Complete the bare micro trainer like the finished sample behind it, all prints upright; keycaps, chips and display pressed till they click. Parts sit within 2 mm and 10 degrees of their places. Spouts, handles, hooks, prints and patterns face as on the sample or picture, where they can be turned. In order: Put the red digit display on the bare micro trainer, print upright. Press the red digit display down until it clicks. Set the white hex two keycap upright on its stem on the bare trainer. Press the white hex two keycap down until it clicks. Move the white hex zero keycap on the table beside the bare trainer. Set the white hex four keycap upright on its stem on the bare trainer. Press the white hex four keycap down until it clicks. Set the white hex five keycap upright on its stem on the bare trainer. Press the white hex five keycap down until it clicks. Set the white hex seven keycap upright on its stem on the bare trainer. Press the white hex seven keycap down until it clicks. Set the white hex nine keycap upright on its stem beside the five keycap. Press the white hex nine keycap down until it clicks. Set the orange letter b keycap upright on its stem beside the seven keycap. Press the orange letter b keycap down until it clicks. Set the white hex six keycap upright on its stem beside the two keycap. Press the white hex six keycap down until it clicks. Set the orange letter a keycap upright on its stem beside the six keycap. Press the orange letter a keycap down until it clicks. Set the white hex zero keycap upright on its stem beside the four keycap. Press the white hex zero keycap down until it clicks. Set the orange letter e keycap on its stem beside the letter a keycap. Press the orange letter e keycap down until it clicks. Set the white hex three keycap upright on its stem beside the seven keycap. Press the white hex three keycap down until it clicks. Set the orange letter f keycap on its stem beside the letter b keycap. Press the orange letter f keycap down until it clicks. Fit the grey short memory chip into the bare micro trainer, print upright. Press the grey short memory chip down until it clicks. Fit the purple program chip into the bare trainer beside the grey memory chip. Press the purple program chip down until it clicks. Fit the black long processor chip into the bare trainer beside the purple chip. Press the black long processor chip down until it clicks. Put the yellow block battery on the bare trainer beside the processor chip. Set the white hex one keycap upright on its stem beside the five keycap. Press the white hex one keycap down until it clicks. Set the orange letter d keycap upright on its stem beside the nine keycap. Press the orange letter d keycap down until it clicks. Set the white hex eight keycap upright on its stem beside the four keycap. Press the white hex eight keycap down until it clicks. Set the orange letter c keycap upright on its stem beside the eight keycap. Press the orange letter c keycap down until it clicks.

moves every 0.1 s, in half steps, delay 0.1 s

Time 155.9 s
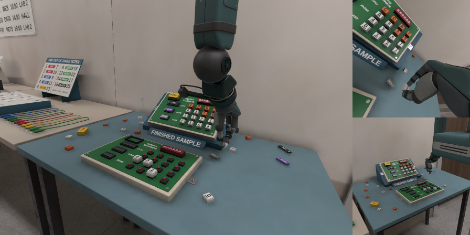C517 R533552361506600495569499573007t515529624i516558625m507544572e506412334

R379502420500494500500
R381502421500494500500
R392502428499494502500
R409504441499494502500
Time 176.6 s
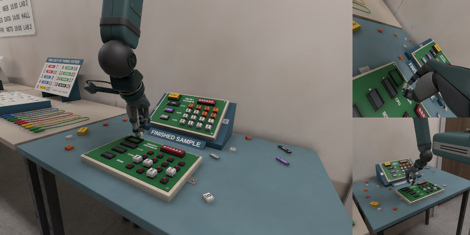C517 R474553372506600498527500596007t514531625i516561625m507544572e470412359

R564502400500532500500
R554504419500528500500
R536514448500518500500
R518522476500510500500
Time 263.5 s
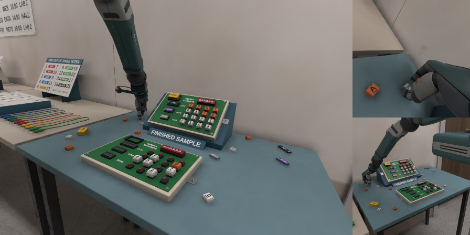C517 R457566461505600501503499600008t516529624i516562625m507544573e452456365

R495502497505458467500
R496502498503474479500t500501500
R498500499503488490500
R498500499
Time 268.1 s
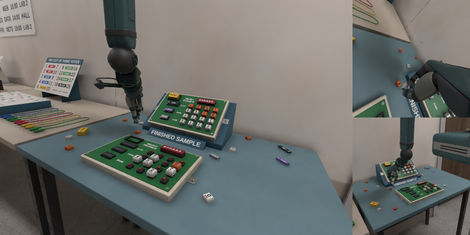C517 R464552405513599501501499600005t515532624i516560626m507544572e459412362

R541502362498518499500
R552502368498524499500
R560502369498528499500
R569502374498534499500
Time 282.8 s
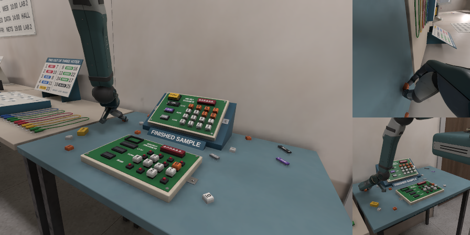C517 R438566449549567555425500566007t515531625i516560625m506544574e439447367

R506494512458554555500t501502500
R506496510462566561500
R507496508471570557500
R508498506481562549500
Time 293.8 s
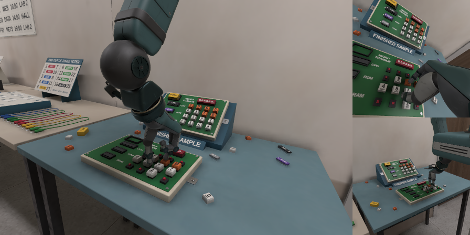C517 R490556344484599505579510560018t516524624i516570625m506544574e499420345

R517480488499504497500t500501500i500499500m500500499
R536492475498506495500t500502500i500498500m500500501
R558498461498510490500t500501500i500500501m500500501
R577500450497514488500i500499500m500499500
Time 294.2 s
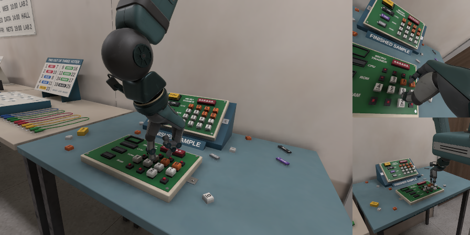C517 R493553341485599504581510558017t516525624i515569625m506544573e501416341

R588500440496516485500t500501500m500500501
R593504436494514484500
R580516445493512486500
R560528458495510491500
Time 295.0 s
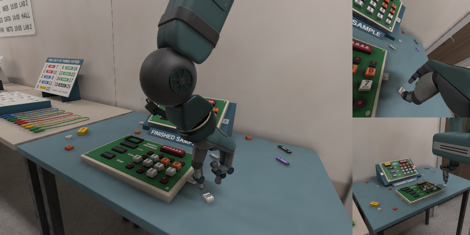C517 R518559325499600501589501545015t516526624i515568625m506544574e518422320

hold
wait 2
R500506500
R499512502501498498500
R499522502
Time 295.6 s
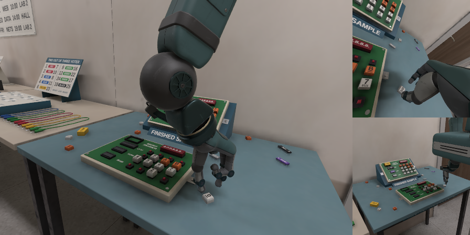C517 R518560325499600500589501545015t516526624i515568625m506544574e519423320

R499526502498498499500
R500524500
R502516501
R500508500
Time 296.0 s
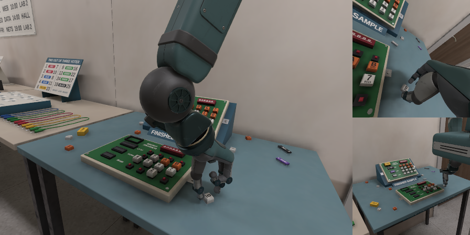C517 R518564325500600500589500546015t516526624i515568625m506544574e519428321

hold
hold
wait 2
R500500500502504501500t500504500i500496500
R501500498504506502500
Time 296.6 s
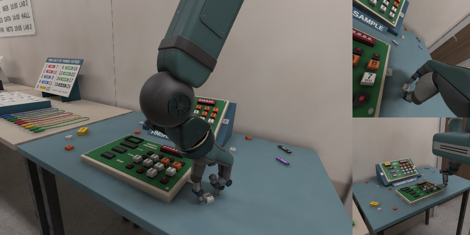C517 R518565325500600500589500546015t516526624i515568625m506544574e519429321

Rt499504500i500496500
R500500500502502501500t499504500i500496500
R500500500i500496500
Rt500504500i500496500
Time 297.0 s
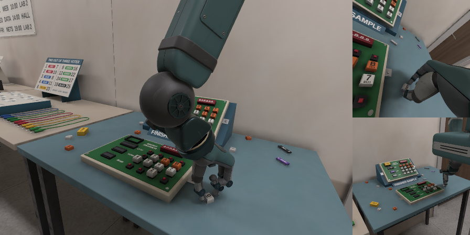C517 R518565325499600502590500544009t515530624i515564625m506544574e520429321

Rt500504500i500495500
Rt500504500i500495500
Rt500500499i500499500m500500499
Rt500500499i500500499
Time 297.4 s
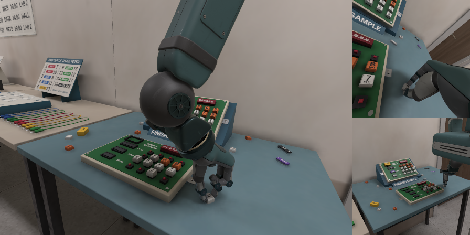C517 R518565325499600502590500543004t515533625i515560626m506544574e520429321

hold
Rm500500499
hold
R500498500i500499500
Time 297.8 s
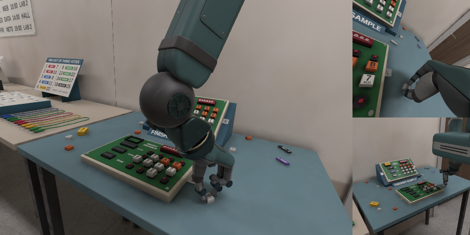C517 R518565325499600502590500543005t515532624i516561625m506544573e520429321

hold
hold
R500498500m500500499
R500496500
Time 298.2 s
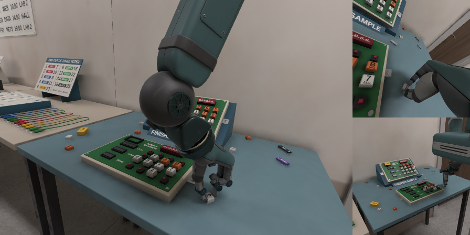C517 R518565325499600502590500543005t515533624i515560625m507544573e520429321

R498492499
R492474503500498500500
R480454508500494500500
R456440519500486500500
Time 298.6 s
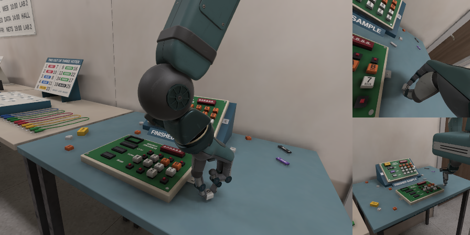C517 R518561325499600502590500544005t515532624i516560625m507544572e519426321

R425442531500478500500
R400462543500468500500
R380484551500460500500
R372498554500454500500
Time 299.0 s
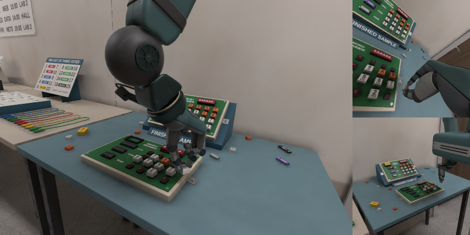C517 R502552331499600501580500559005t515532624i516560625m507544572e511418330

R374500555502450501500
R388504548502454501500
R406506539502462501500
R439516526501474503500
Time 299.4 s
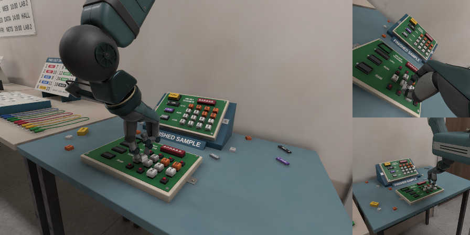C517 R478552341499600501557500582005t515532624i516560625m507544572e493422350

R469522514
R490518506
R497508501500498500500
hold
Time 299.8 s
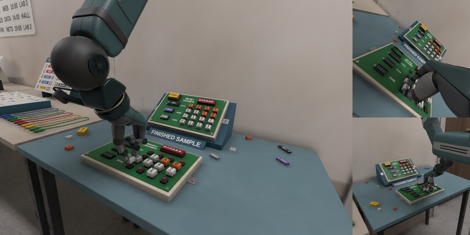C517 R473555344498600501550500586005t515532624i516560625m507544572e484427356

hold
hold
R499504502
R497508501
R498512499
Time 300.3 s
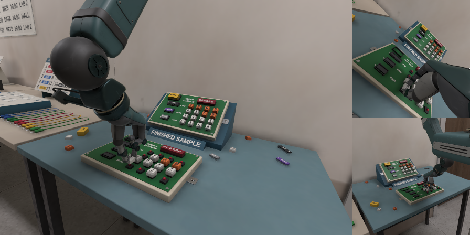C517 R472556344498600501550500587005t515532624i516560625m507544572e484427357

R498514499
R500510500
hold
hold
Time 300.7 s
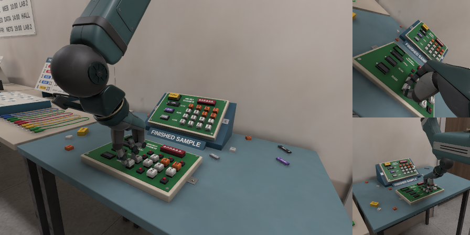C517 R472558344498600501550500587005t515532624i516560625m507544572e484430357

hold
hold
Rt500499500i500501500
Rt500496500i500503500
Rt500494500i500506500
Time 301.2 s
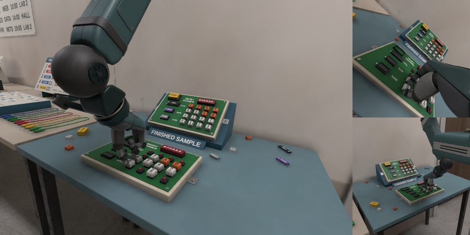C517 R472558344498600501550500587005t515532624i515561625m507544572e484430357

Rt500491500i499512500m500500501
Ri499514500
Ri499514500m500500502
Ri499514501
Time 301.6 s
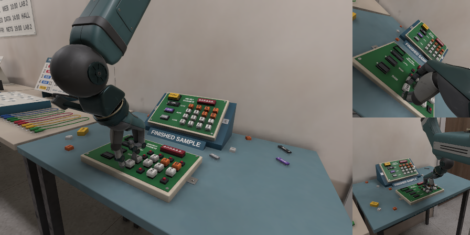C517 R472558343498600501550500587015t515524624i516565624m507544573e484430357

Rt500499500i499514501
Ri499514502
Ri498515502
R503500504i498516502
R501494503
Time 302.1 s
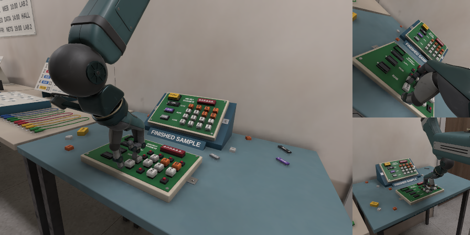C517 R472558343498600501550500587019t515523624i516568624m507544574e484430357

R502488501502502501500i498516501
R497484496500510509500
R492484485497518516500i500499500
R488490479497526521500i501490500
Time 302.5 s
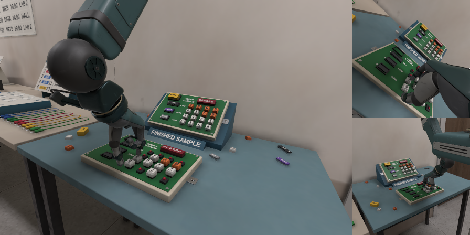C517 R471556343496600501552501585026t515522624i514583625m507544574e484428357

R488496479497526521500i501489500
R491506487498518514500
R497510496
R500518500
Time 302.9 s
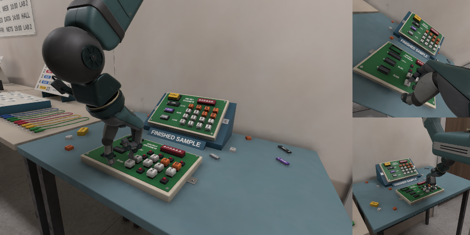C517 R469555339483599501564510576022t515522624i515573626m507544574e485426356

R500522500i500499500
R499524497
R497528496
R497528496
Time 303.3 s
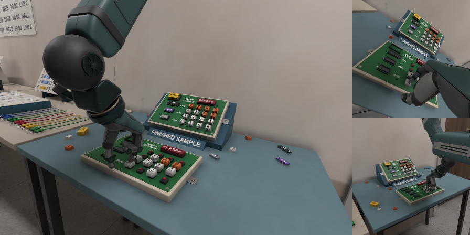C517 R469557339484599502565509576020t515522624i515570625m507544574e485428356

Ri499503502
Ri499504502
Ri498506503
hold
Ri498508503
R494524495t500503501i499503502
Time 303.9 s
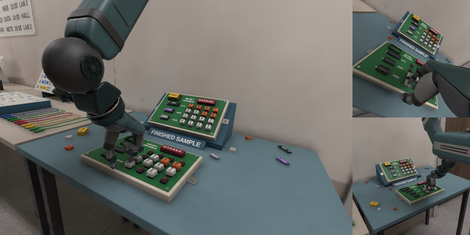C517 R469557340485599504565507576019t515522624i516568625m507544574e485429356

R494510495t500501501i499502501m500500499
R494496495t500501500i499501500
R495484496t500502500i499498500
R494476499495496502500t500501500i500498500m500500501
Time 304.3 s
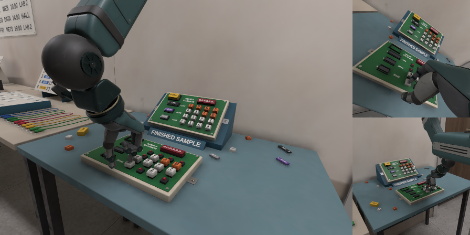C517 R469556339484599502565509576018t515524625i515570626m507544573e485428356

R474480517498476495500t500501500i500499500
R450492534499452488500
R419498554501426480500
R394500569502406472500
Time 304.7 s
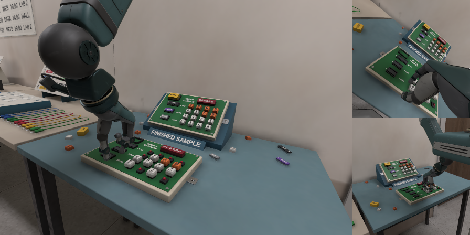C517 R464553342487599498552508585016t515525625i515568625m507544574e477423359

R377500576507396468500
R369500579509396467500
R366500580514400467500
R368502577516408468500
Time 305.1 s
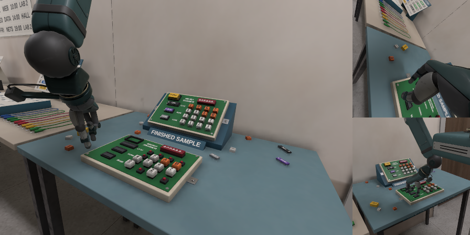C517 R440553359514599502478501598016t515525624i515568625m507544574e445419365

R384510566516426472500
R406520553514446480500
R440530533509468491500
R469534514504486497500
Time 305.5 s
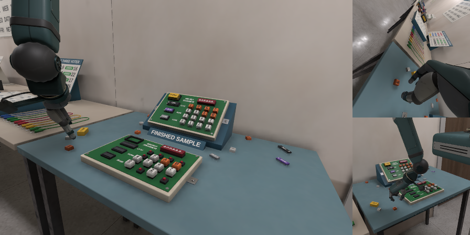C517 R421555371525595520438500578016t515525624i515568625m507544574e423418362

R489522504
hold
hold
hold
hold
